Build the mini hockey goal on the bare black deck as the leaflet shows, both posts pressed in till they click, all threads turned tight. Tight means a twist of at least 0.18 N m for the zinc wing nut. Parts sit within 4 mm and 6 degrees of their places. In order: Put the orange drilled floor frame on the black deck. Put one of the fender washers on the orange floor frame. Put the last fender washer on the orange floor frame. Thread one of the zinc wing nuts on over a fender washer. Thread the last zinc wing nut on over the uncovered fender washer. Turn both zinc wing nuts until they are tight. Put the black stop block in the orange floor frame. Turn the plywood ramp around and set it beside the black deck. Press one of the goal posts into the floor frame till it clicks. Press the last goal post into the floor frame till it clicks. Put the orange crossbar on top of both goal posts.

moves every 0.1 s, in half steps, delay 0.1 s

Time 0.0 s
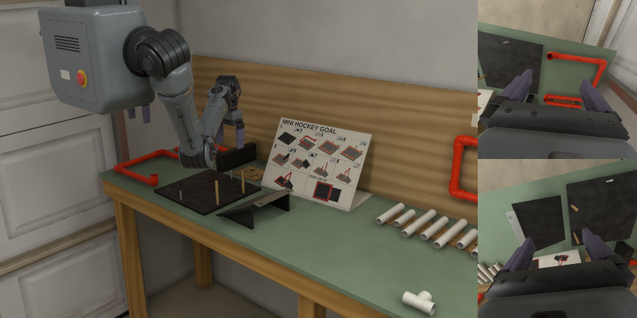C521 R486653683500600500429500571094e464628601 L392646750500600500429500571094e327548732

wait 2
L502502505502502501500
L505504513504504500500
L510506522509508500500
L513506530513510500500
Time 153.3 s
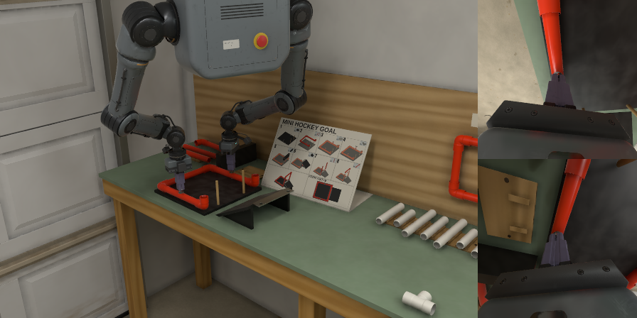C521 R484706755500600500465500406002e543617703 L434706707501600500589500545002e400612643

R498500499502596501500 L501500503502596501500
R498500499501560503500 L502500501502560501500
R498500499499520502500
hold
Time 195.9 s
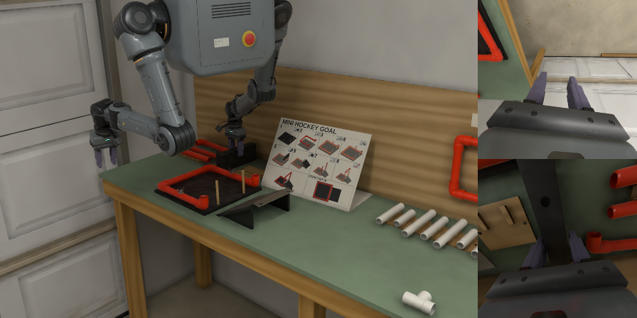C521 R489706802501600500432500573045e517613726 L374664676486597521417500444041e449617604

R500500500500500500490
R500500500500500500490
R500500500500500500490
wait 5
R500490500
R500480500
R499464502
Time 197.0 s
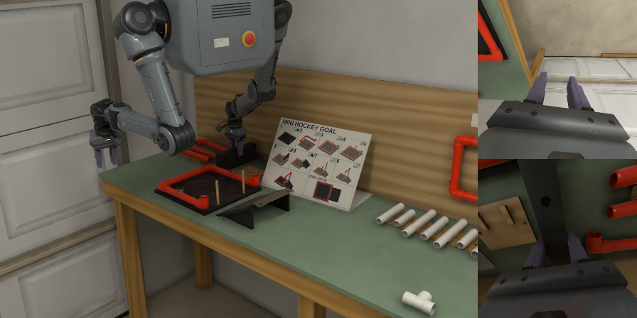C521 R489705802500600500432500573040e517613725 L374664676486597521417500444041e449617604

R499454502
R499460502
R500474500
R500486500
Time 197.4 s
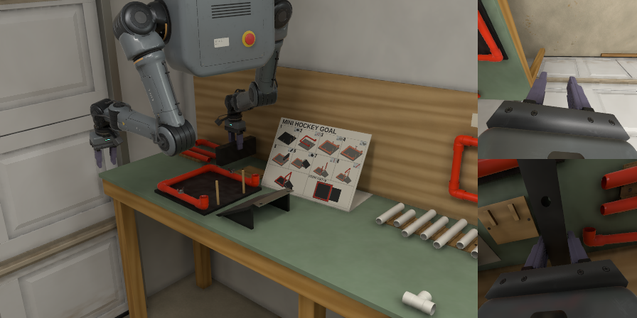C521 R489697802500600500432500573040e518615721 L374664676486597521417500444041e449617604

hold
hold
hold
hold
R500486496
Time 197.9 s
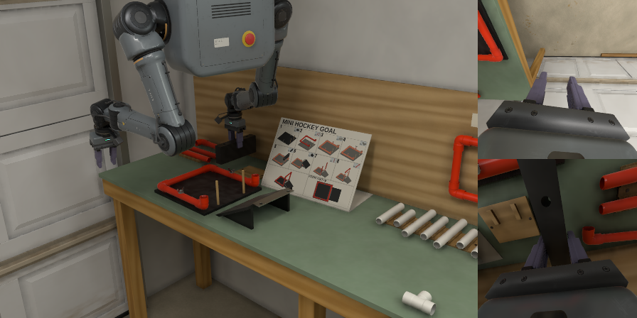C521 R489696802500600500432500573040e518615721 L374664676486597521417500444041e449617604

R501472489503498499500
R501452474504498495500
R500436456505500494500
R502430433507500494500
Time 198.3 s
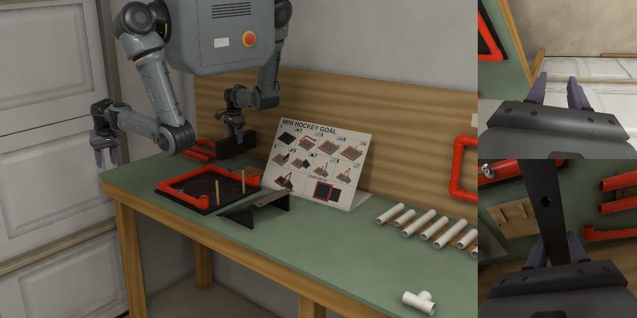C521 R489688798503600503431500573040e520617716 L374664676486597521417500444041e449617605

R505432412507500494500
R505442397507500494500
R504456390504498495500
R505470383
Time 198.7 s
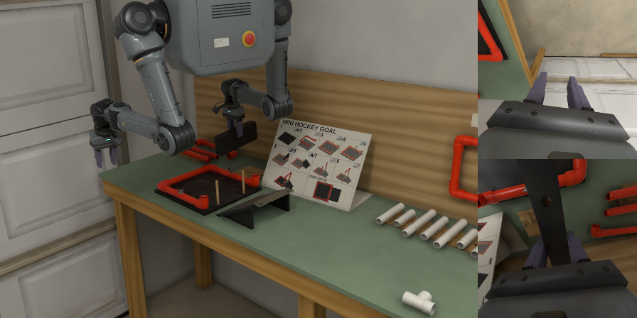C521 R490674778506599509431498572040e530621697 L374664676486597521417500445041e449617605

R506480382501500498500e558492417
R505488379e564484422
R505492379
R507496380
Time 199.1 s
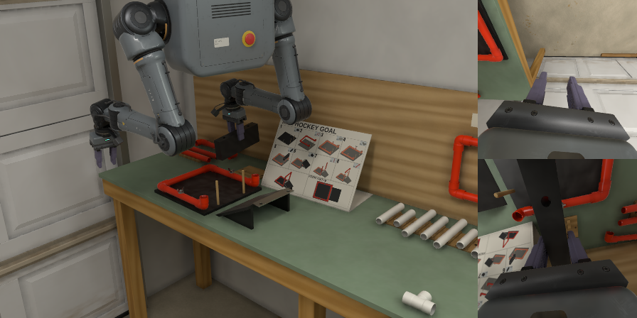C521 R492670752508599510431498572040e544620679 L374664676486597521417500445041e449617605

R507498380
R505500379497500501500
R507502378497500503500
R507504378496502505500
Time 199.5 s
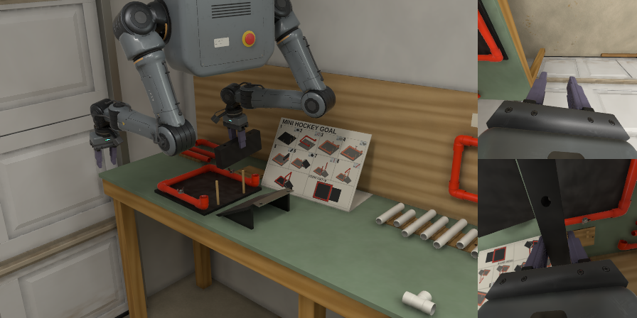C521 R493670725507599509431498572040e563612672 L374664676486597521417500445041e449617605

R508504381494502504500
R510504392493500506500
R508506409492500507500
R505508441491498505500
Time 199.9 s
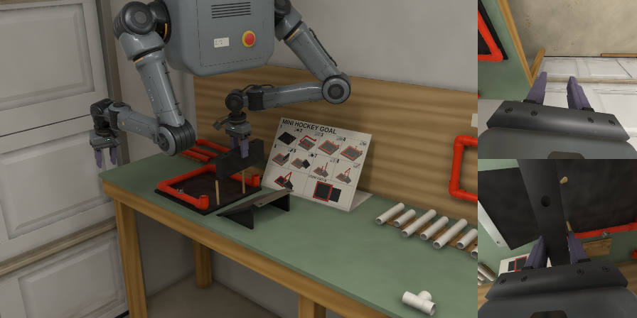C521 R495670700503600505432499573040e580602680 L374664676486597521417500444041e449617605

R500506471492496503500
hold
R501500498499500502500
hold
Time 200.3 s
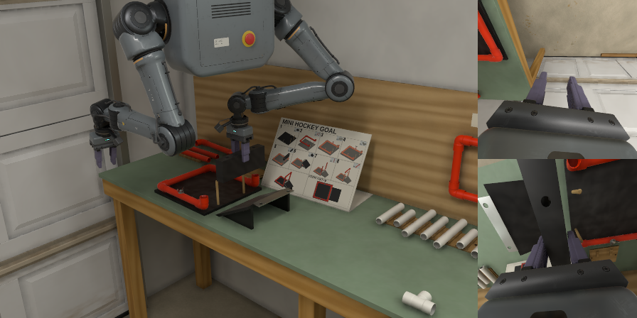C521 R495671694501600500430501572040e582600677 L374664676486597521417500444041e449617604

hold
R500500500
hold
hold
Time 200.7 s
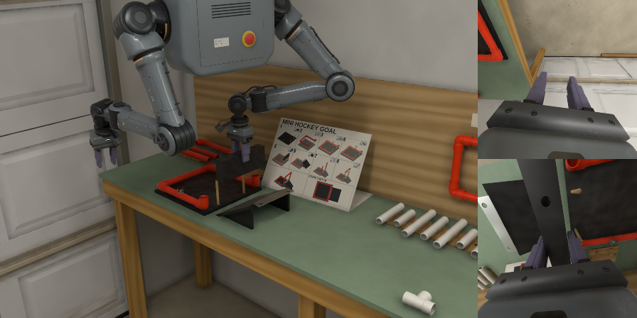C521 R495671694500600500431500572040e583600677 L374664676486597521417500444041e449617604

hold
R492498507
R484500517
R468502532
R458504544
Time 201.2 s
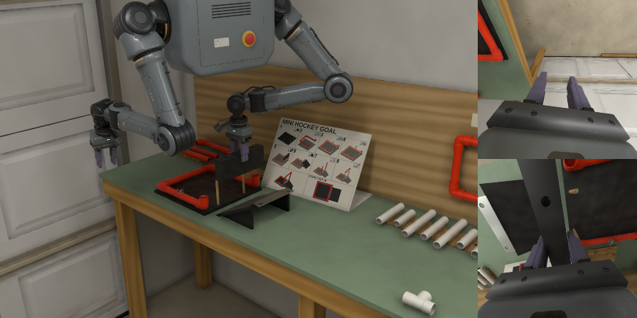C521 R494672695500600500431500572040e580601675 L374664676486597521417500444041e449617604

R458508544
R465514537
R481518522
R491516509
